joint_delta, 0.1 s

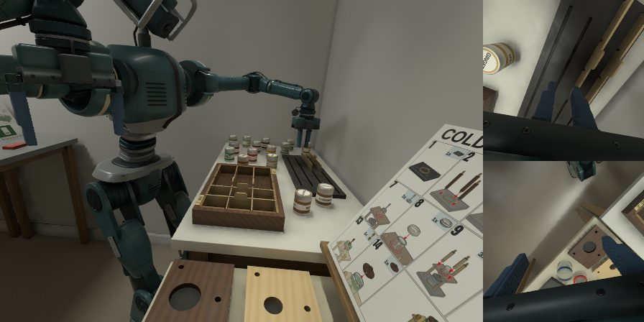R joints 107 93 -76 133 -68 113 -120, 258 -361 262, -1 0 -100, 26 97 0, 110. L joints 100 65 -108 84 96 -81 -36, 486 425 113, 0 -1 -100, 81 58 -1, 24. Torso joints 428. Base. Camera 649 -575 347, -39 86 -32, 90 43 5

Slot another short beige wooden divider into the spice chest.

R501499501499501501500500 L475496510407501507326500
